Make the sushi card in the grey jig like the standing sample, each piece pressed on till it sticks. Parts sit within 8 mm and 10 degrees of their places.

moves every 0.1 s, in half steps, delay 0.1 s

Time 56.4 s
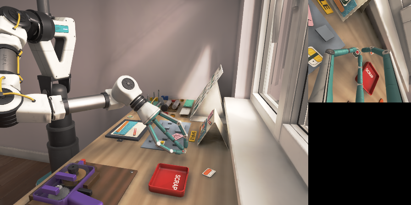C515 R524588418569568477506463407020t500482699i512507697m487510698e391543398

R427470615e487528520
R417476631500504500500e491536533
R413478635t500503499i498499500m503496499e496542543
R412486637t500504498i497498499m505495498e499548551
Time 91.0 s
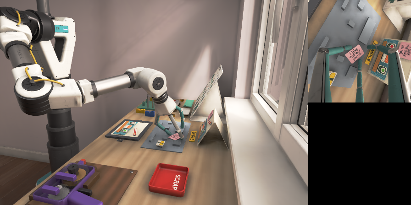C515 R526594462537585538592474470053t500466699i528516699m472517699e412536404

Rt500504500i496497500m504497500
R499504501i499499500
Rt500507499i494497498m508494498
Rt500511498i488494497m513491496
Rt500512497i488493496m514490495
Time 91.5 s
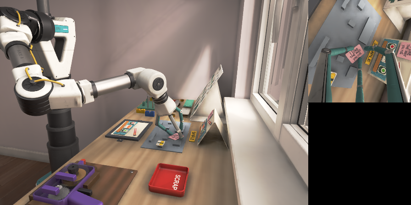C515 R526594462537585538592474470039t500472699i520511699m478514699e412537404

hold
hold
hold
hold
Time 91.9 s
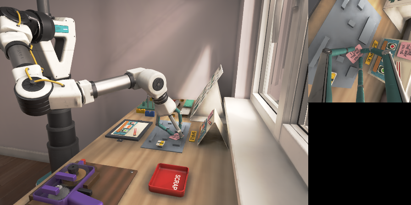C515 R526594462537585538592473470026t500476698i508505695m481516699e412537404

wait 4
R499498501
R499488501
R499474501
R497460503t500507499i502501501m508489497
R497462503t500503500i506504503m502492499
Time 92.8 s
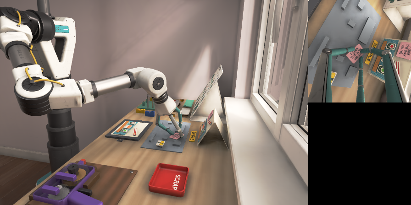C515 R526593462537585538592473470025t500476698i508505695m483517698e412536404

Rt500502500i507504503m501493500
R500488503
Rm502494499
hold
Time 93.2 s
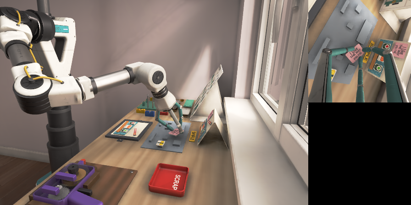C515 R526588462537585538592473470031t500474699i515508698m481514699e412535403

hold
R492490509490486496500
R484480515477468492500
R474472525461444489500
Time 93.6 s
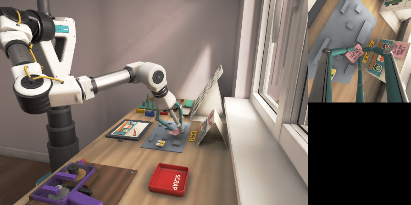C515 R525588462537585538592472472032t500474699i515509698m481514699e413535403

R466470531450428486500e537450493
R465470535446416488500
R460474537446412491500
R460478537447408495500
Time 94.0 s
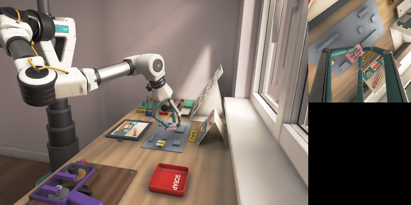C515 R521584465532590529593464509032t500474699i515509698m481514699e418527402

R460482537449408499500
R463484537451406503500
R463488537454406506500
R463492537456404509500
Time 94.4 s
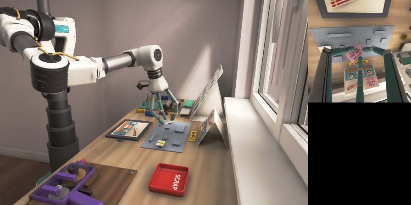C515 R513581471522597513566476572032t500474699i515509698m481514699e426519404

R460494537458404513500
R460496537461404519500e552450538
R462496535464404521500
R462500535466404525500
